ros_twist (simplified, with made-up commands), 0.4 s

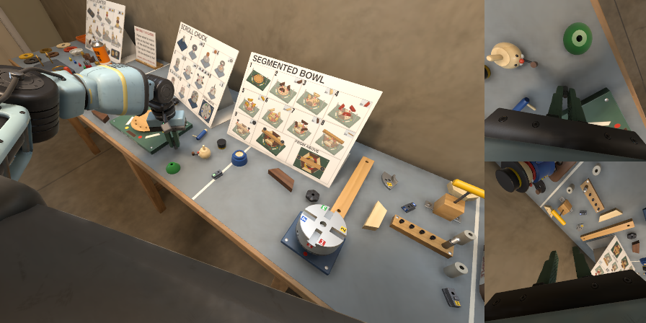R 474 -377 319, 58 0 -81, -58 70 -41, 28. L 574 430 34, 0 0 -100, -39 92 0, 11. Base. Head 19 48. Camera 123 25 554, 63 21 -74, 32 -95 0

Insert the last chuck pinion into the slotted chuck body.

right_twist: {linear: {x: 0.000, y: 0.000, z: 0.000}, angular: {x: 0.00, y: 0.00, z: 0.00}}
right_gripper: {position: 0.029}
left_twist: {linear: {x: -0.020, y: -0.120, z: 0.144}, angular: {x: 0.12, y: -0.36, z: -0.28}}
left_gripper: {position: 0.000}
cmd_vel: {linear: {x: 0.000, y: 0.000}, angular: {z: 0.000}}
head: {pan: 0.00, tilt: 0.00}
